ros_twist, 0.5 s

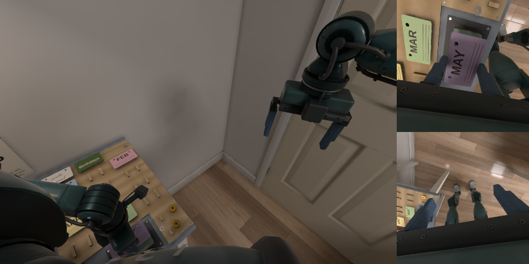R 463 -74 336, 0 0 -100, 0 -100 0, 110. L 197 264 76, 1 0 -100, -49 -87 -1, 57. Base. Head 20 43. Camera 107 29 628, 69 25 -68, 34 -94 0

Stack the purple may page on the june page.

right_twist: {linear: {x: 0.000, y: 0.000, z: 0.000}, angular: {x: 0.00, y: 0.00, z: 0.00}}
right_gripper: {position: 0.110}
left_twist: {linear: {x: 0.000, y: 0.000, z: -0.038}, angular: {x: 0.00, y: 0.00, z: 0.00}}
left_gripper: {position: 0.049}
cmd_vel: {linear: {x: 0.000, y: 0.000}, angular: {z: 0.000}}
head: {pan: 0.00, tilt: 0.00}
